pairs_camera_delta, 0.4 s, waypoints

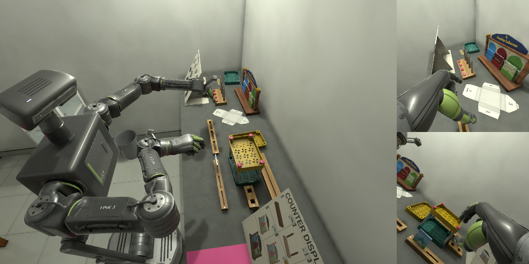R -8 75 854, 59 44 68, 74 -64 -23, 39, tips 15 20 124, 23 74 125, 7 74 125, -10 40 66, -21 39 59. L 100 -213 1255, 54 57 62, 11 68 -73, 59, tips 15 4 125, 15 -97 125, 6 -44 74, -10 -40 66, -22 -39 59. Base. Camera 925, -8 -72 -69

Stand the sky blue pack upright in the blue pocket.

R: position x=+1 y=+0 z=+0 rotation rx=+0.0 ry=+0.0 rz=+0.1 grip=+1 thumb thumb_x=+0 thumb_y=+0 thumb_z=+0 ring ring_x=+0 ring_y=+0 ring_z=-1 little little_x=+0 little_y=+0 little_z=-1 | L: position x=+1 y=+0 z=+1 rotation rx=+0.0 ry=-0.1 rz=+0.0 thumb thumb_x=+0 thumb_y=+0 thumb_z=+0 index index_x=+0 index_y=+0 index_z=+0 middle middle_x=+0 middle_y=+0 middle_z=+0 little little_x=+0 little_y=+0 little_z=+0 | base forward=-80 left=-61 turn_left=-0.2
